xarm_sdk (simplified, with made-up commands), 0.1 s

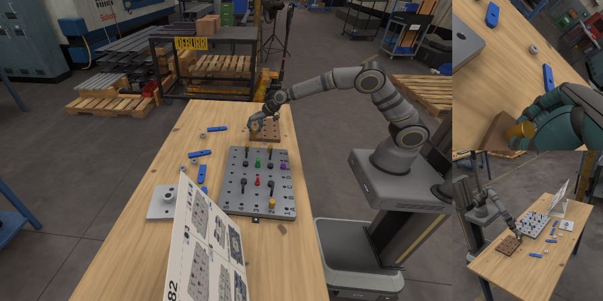R 617 -158 44, 0 0 -100, 98 -20 0, 13, tips 13 27 104, 18 52 105, 4 52 105. Base. Camera 656 762 633, 9 -79 -61, -99 -10 -1
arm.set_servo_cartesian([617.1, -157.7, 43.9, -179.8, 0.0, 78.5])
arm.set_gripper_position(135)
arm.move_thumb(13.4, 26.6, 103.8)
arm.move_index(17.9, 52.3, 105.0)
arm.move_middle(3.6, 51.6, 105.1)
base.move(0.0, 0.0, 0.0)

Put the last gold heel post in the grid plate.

arm.set_servo_cartesian([617.5, -155.3, 70.5, -179.8, 0.0, 79.0])
arm.set_gripper_position(0)
arm.move_thumb(13.8, 36.8, 100.5)
arm.move_index(17.4, 46.0, 103.0)
arm.move_middle(3.6, 46.6, 103.1)
base.move(0.2, 0.2, 0.0)
